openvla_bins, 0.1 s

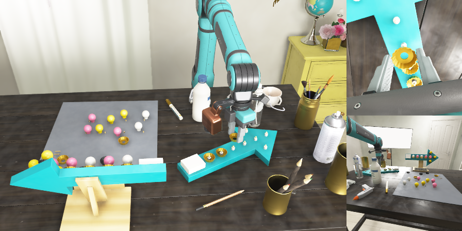R 210 65 1150, 0 80 60, 46 53 -71, 38. Camera 834, 0 -80 -60

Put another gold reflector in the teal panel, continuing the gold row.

127 132 132 128 128 128 81
